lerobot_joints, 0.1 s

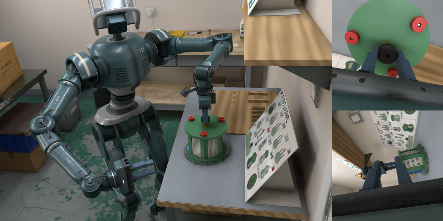R joints 65 54 -86 64 3 66 -22, 565 -239 185, 27 96 -1, -1 -1 -100, 30. L joints 96 34 -96 100 -86 87 111, 461 123 180, 0 0 -100, -72 69 0, 37. Torso joints 453. Base. Camera 1310 -680 905, -71 50 -50, 62 78 -8
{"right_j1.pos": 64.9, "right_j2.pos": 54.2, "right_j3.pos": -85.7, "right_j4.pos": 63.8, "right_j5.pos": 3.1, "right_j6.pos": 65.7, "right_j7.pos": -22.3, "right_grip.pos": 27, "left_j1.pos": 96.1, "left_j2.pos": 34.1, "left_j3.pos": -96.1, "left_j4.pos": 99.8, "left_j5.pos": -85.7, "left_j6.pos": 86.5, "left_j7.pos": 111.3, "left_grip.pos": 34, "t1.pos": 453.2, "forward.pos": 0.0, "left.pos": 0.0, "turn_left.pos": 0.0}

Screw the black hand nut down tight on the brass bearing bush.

{"right_j1.pos": 64.9, "right_j2.pos": 54.2, "right_j3.pos": -85.7, "right_j4.pos": 63.7, "right_j5.pos": 3.1, "right_j6.pos": 65.7, "right_j7.pos": -22.3, "right_grip.pos": 27, "left_j1.pos": 95.2, "left_j2.pos": 34.3, "left_j3.pos": -95.0, "left_j4.pos": 99.9, "left_j5.pos": -86.3, "left_j6.pos": 87.1, "left_j7.pos": 84.3, "left_grip.pos": 25, "t1.pos": 453.3, "forward.pos": 0.0, "left.pos": 0.0, "turn_left.pos": 0.0}
